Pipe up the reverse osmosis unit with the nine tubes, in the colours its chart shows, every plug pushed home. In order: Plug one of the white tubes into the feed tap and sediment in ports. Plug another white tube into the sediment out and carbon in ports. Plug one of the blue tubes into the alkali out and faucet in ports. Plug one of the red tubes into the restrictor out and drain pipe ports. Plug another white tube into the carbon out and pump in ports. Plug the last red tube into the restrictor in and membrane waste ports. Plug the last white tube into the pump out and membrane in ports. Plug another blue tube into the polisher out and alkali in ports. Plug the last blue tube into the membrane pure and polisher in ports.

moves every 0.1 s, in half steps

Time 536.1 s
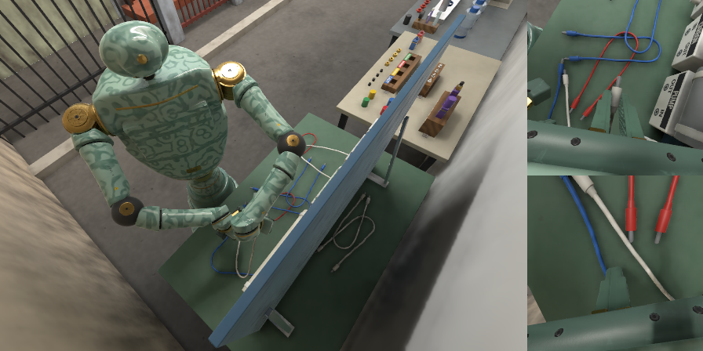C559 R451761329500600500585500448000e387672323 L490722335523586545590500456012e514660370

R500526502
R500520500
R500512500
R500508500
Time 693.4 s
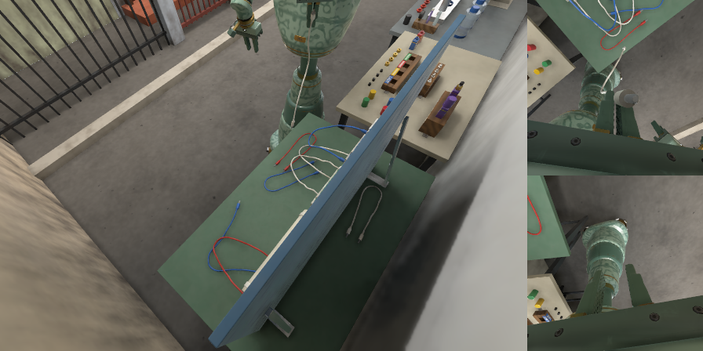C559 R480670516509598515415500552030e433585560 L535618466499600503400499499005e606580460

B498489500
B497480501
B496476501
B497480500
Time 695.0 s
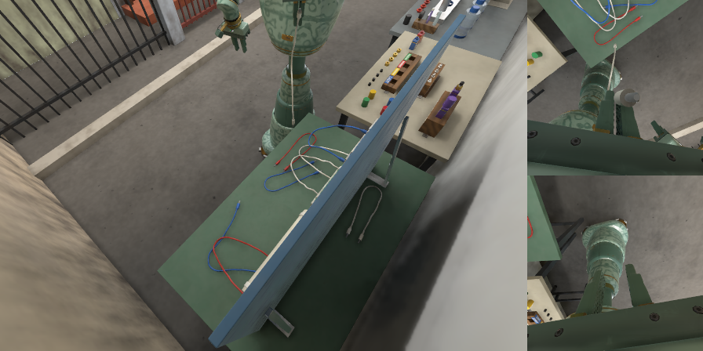C559 R465670517508598516412500547030e416585557 L524618469499600503400499493005e594581468

B513484517
B514483518
B515482519
B517481520
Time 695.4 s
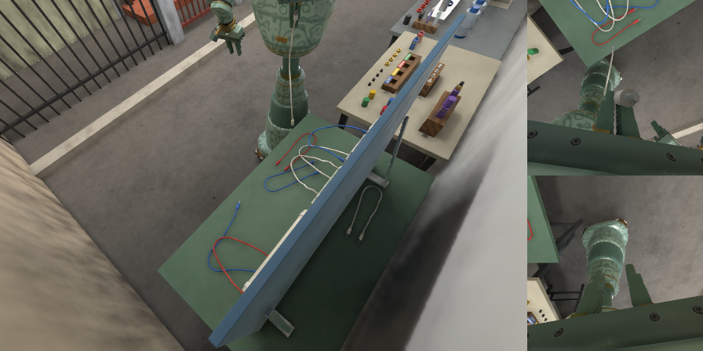C559 R459670511507598516409500542030e408585548 L520618467499600503401499488005e591580469

B518480522
B518478523
B519477524
B521476526
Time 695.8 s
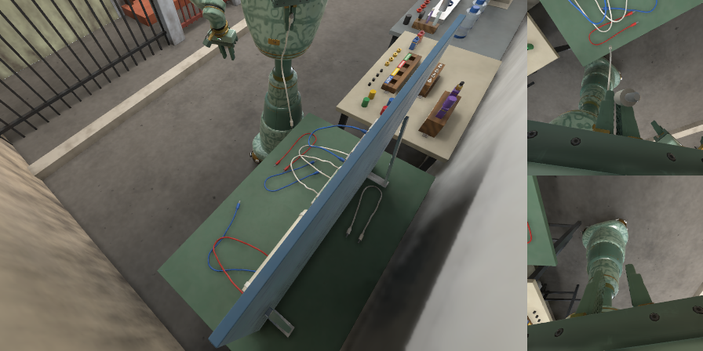C559 R452670503506598516407500536030e398585537 L516618463499600503402499481005e586580470

B522475527
B522474528
B523474529
B524473530
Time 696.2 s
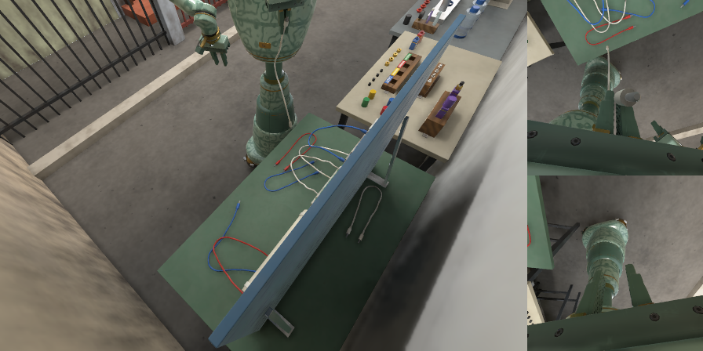C559 R444670493505598517404500528030e388585522 L511618458499600503404499473005e581580471

B524471531
B525470532
B526470532
B527469533
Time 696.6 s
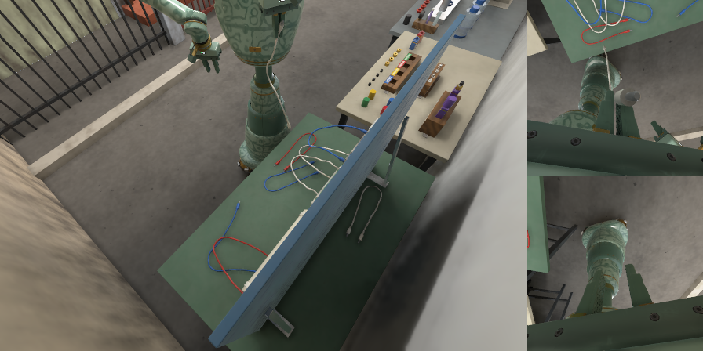C559 R436670481503598517402500519030e377585504 L506618453498600503407499464005e574580472

B528468534
B529468535
B529467536
B529466536
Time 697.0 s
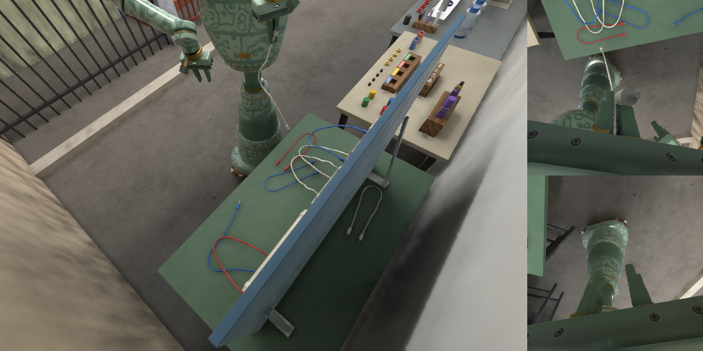C559 R429670466501598518400500508030e368585483 L501618445498600503411499454005e567580471

B530466537
B530466537
B530465538
B531465538
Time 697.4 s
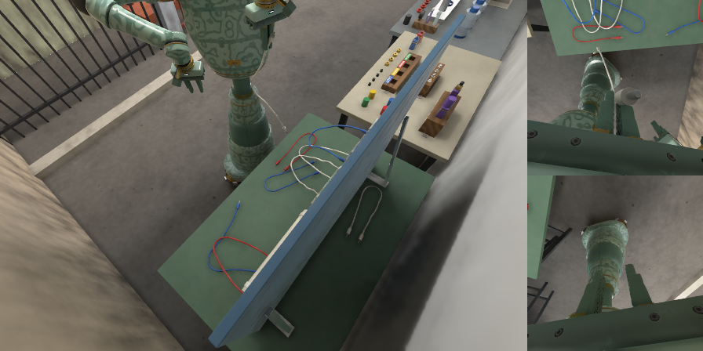C559 R423670450499598518400500497030e360585460 L497618437498600502417499445005e559580471

B531464538
B531464539
B532464539
B532464539
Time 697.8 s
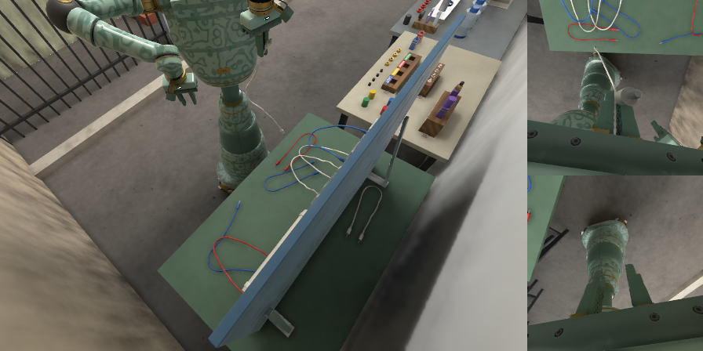C559 R418670432497598517401500486030e355585436 L493618429497600502424499436005e552580469

B532464539
B532464540
B532464540
B532464539
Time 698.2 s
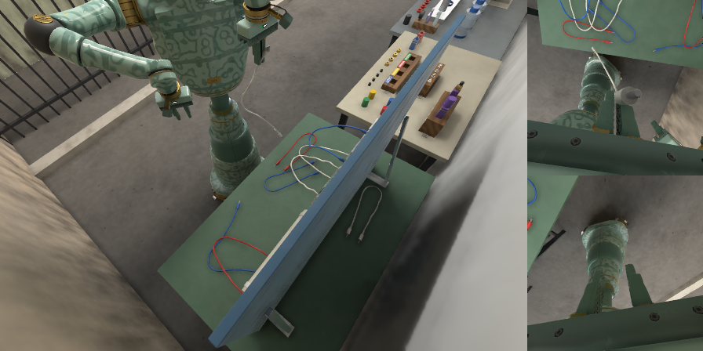C559 R416670414495598517403500474030e353585410 L491618419497600502432499427005e544580466

B532463539
B531464539
B531464539
B531464538
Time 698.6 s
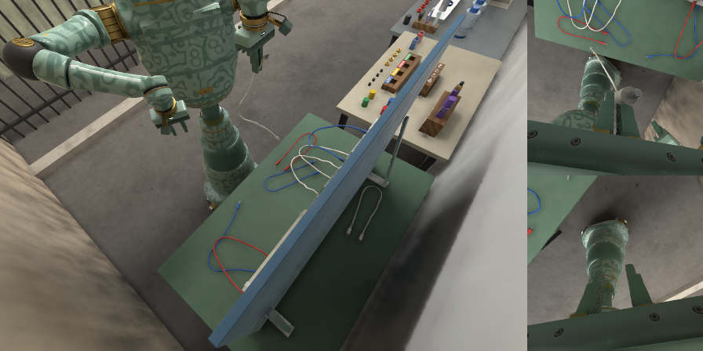C559 R416670396493598516407500463030e353585384 L489618410497600502441499420005e537580462

B531465538
B531466538
B530466537
B530466537
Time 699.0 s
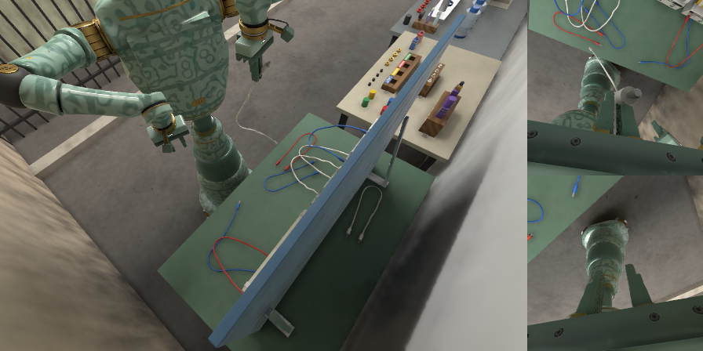C559 R418670378491598515412500453030e357585360 L489618400497600501450499413005e530580458

B529466536
B529467535
B528468535
B528468535
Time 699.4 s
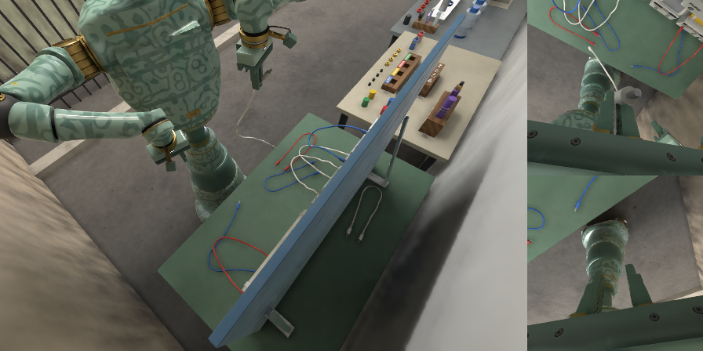C559 R421670362490598514417500444030e362585337 L490618391497600501460499408005e525580453

B527469534
B526470532
B525470531
B525471531
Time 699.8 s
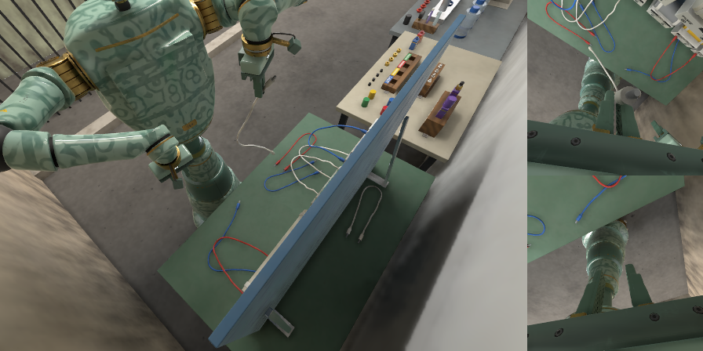C559 R426670347489598513423500436030e370585317 L491618384497600500469499405005e520580449

B524472530
B523473529
B522474528
B522476526
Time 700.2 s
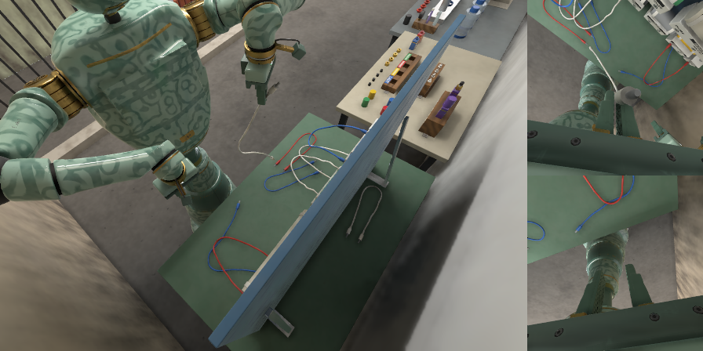C559 R431670335487598512429500429030e378585300 L493618377497600500477499403005e516580444

B521477525
B519477524
B518478523
B518480522
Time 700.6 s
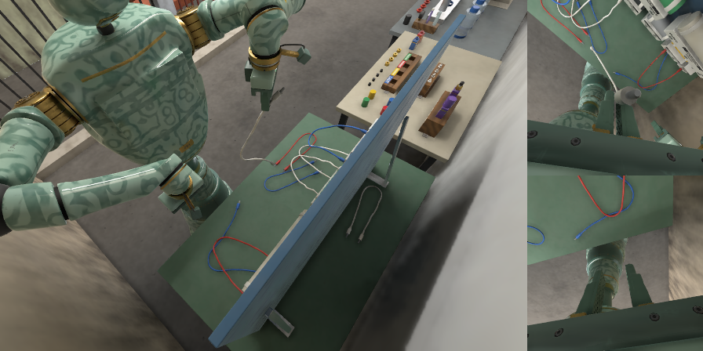C559 R437670325487598511435500424030e386585286 L496618371497600500484499401005e513580440

B517481521
B515482520
B514483518
B513484516
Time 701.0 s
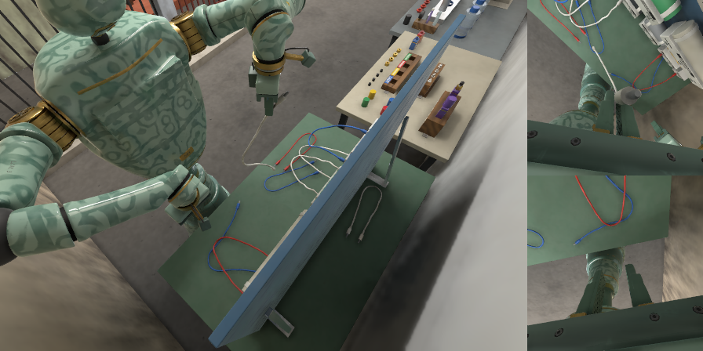C559 R442670317486598511439500421030e393585275 L498618367497600500490499400005e511580436

B512485515
B511487514
B510489513
B509490511
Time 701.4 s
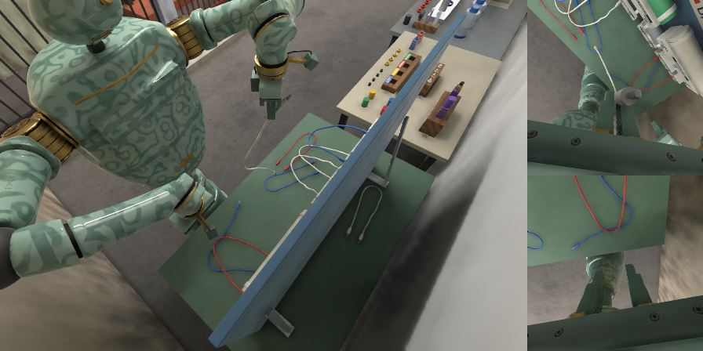C559 R445670312485598510443500418030e399585268 L499618363497600500494500400005e510580434

B507491509
B506492508
B505494507
B504495505
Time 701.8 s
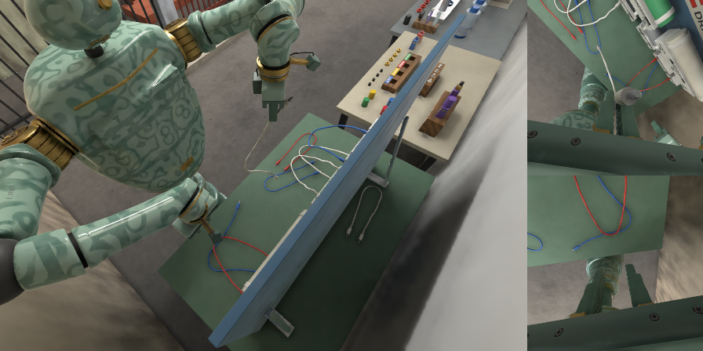C559 R447670308485598510445500417030e402585264 L500618362497600500497499400005e509580432

B503496503
hold
hold
hold
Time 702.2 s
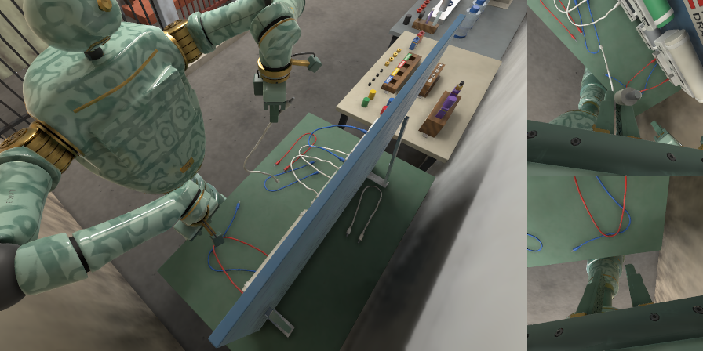C559 R448670308485598510445500416030e403585262 L501618361497600500498500400005e509580432

hold
hold
hold
hold
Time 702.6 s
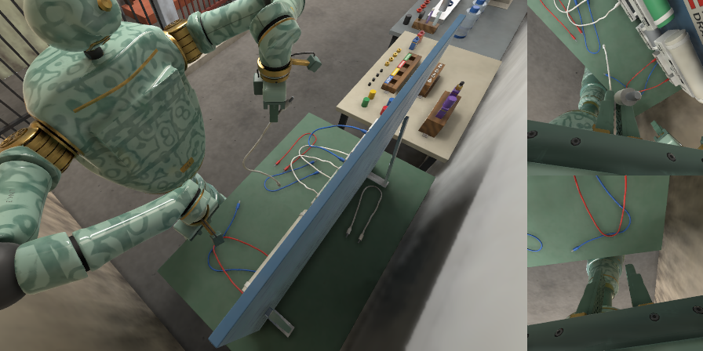C559 R448670308485598509445500416030e403585262 L500618361497600500498499400005e509580432

hold
hold
hold
hold
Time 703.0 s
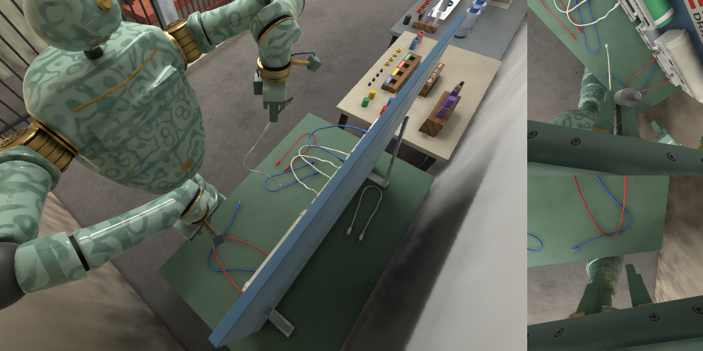C559 R448670308485598509445500416030e403585262 L500618361497600500498499400005e509580432

hold
hold
hold
hold
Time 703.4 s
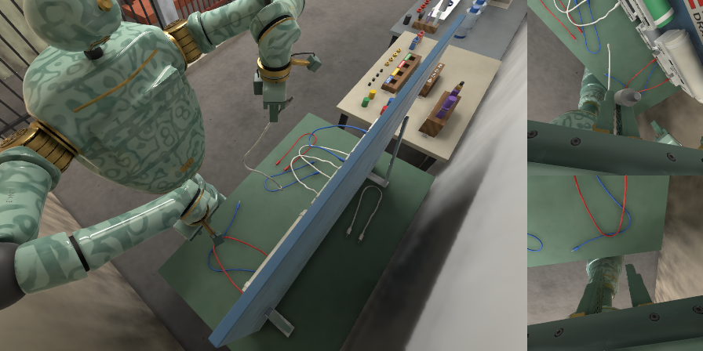C559 R448670308485598509445500416030e403585262 L500618361497600500498499400005e509580432

hold
hold
hold
hold
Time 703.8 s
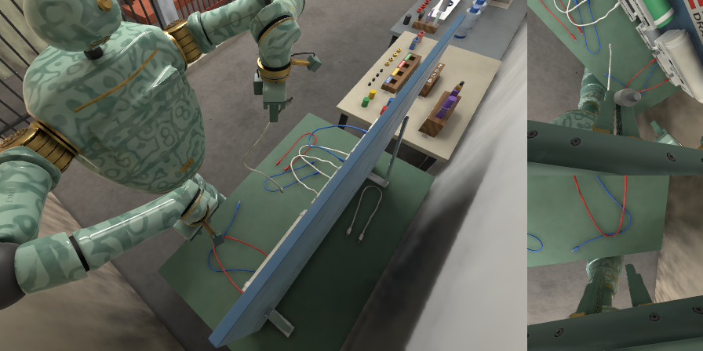C559 R448670308485598509445500416030e403585262 L500618361497600500498499400005e509580432

hold
hold
hold
hold
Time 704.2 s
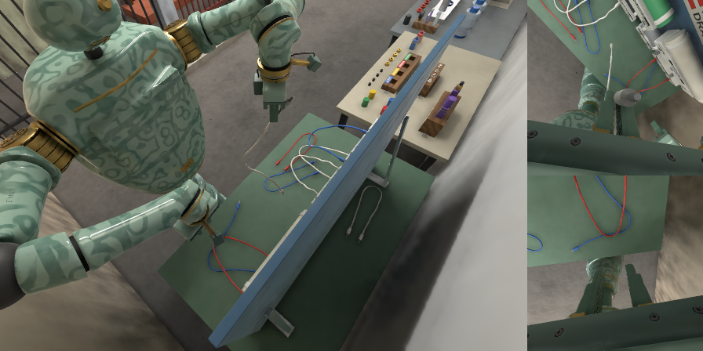C559 R448670308485598509445500416030e403585262 L500618361497600500498499400005e509580432

hold
hold
hold
hold
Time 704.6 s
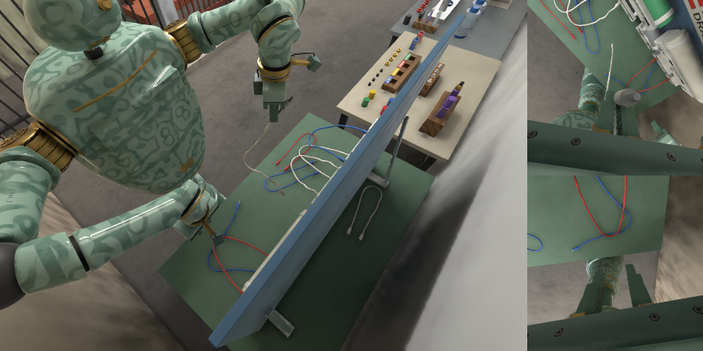C559 R448670308485598509445500416030e403585262 L500618361497600500498499400005e509580432

hold
hold
hold
hold
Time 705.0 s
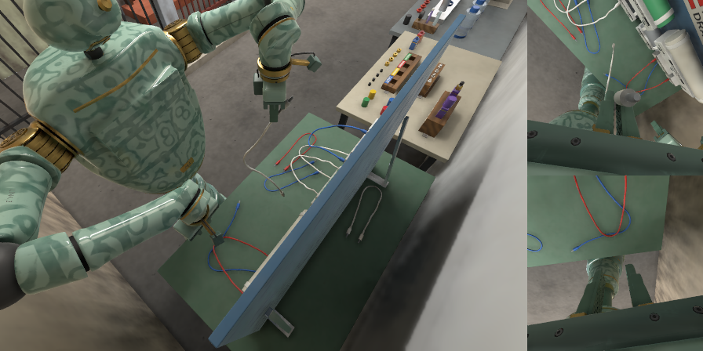C559 R448670308485598509445500416030e403585262 L500618361497600500498499400005e509580432

hold
hold
hold
hold
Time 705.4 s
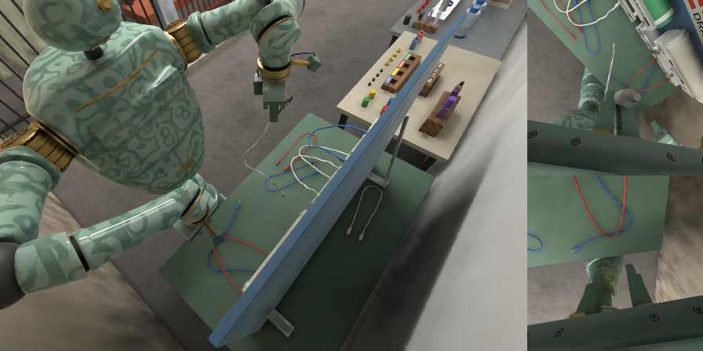C559 R448670308485598509445500416030e403585262 L500618361497600500498499400005e509580432

hold
hold
hold
hold
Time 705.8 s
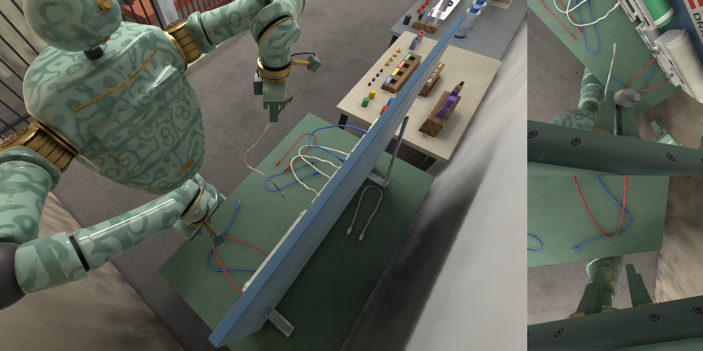C559 R448670308485598509445500416030e403585262 L500618361497600500498499400005e509580432

hold
hold
hold
hold
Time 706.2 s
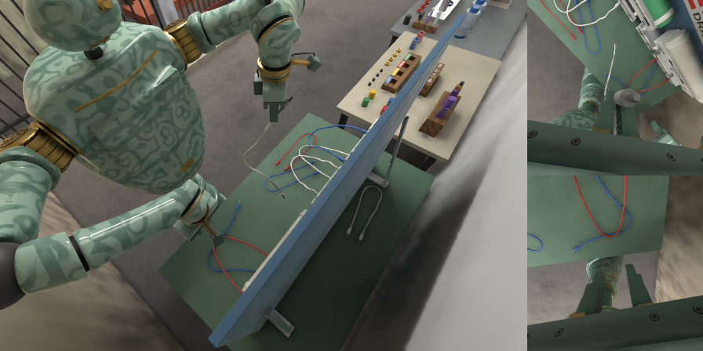C559 R448670308485598509445500416030e403585262 L500618361497600500498499400005e509580432

hold
hold
hold
hold
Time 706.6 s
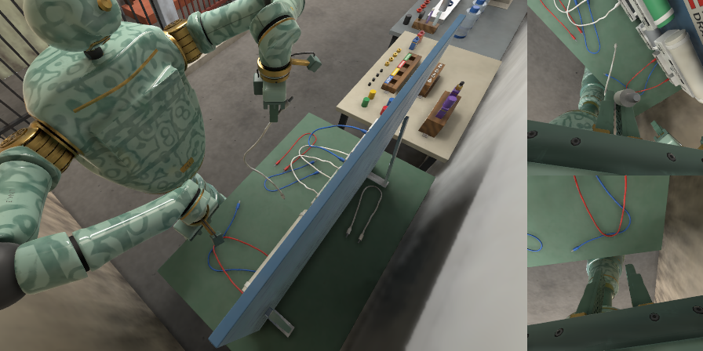C559 R448670308485598509445500416030e403585262 L500618361497600500498499400005e509580432

hold
hold
R502506504502506502510
R508514508504512506500
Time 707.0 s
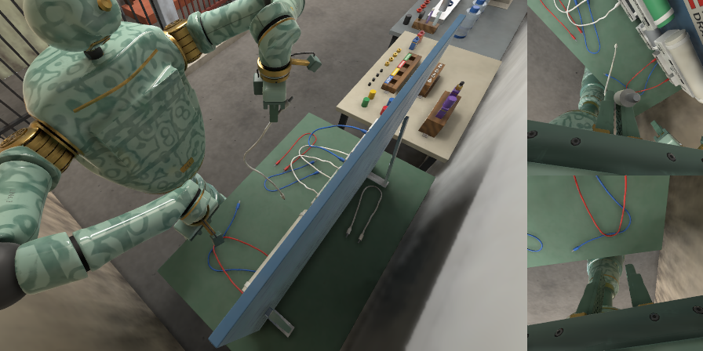C559 R448670308485598510444500417032e403586262 L500618361497600500498499400005e509580432

R514526516508524510500
R522538522510534512500
R528550526514542514500
R532556529518548516500
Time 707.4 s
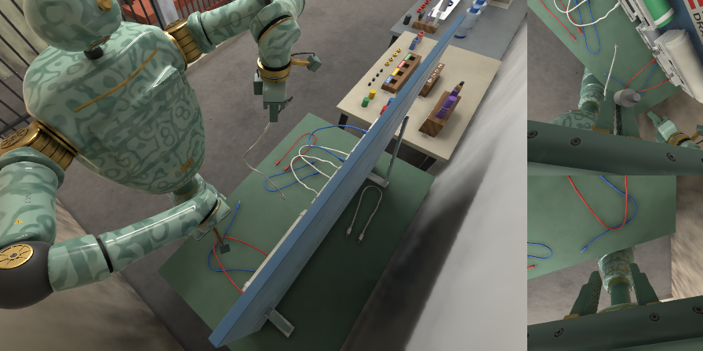C559 R453678312480596521426500432040e410592264 L500618361497600500498499400005e509580432

R533558531522550514500
R533556531522552512500
R533556531524552510500e498574496
R535558531524552506500e492584496
